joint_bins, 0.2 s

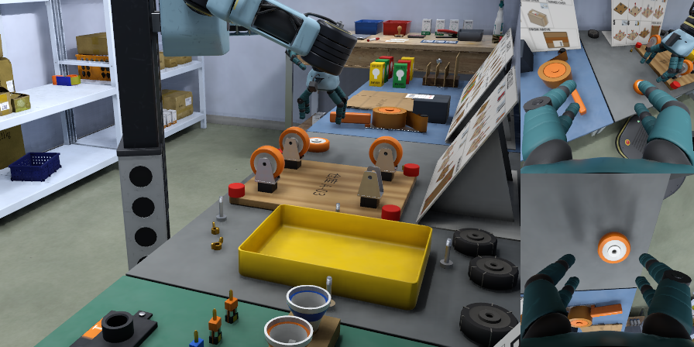R joints 63 23 -86 107 62 -80 -65, 382 26 949, 6 19 -98, -86 51 4, 86, tips 19 -51 131, 19 51 131, -19 51 131, -19 -51 131. L joints -35 58 29 115 115 -58 35, 422 303 1048, 46 -73 -50, -78 -61 17, 83, tips 19 50 131, 19 -50 131, -19 -50 131, -19 50 131. Torso joints 801. Base. Camera 26 -1447 1316, 12 93 -34, 99 -12 -1

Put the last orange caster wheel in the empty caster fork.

131 123 123 121 135 134 77 197 128 128 128 128 128 128 128 128 128 128 128 128 128 128 128 128 128 128 128 190 128 128 128 128 128 128 128 128 128 128 128 128 128 128 128 128
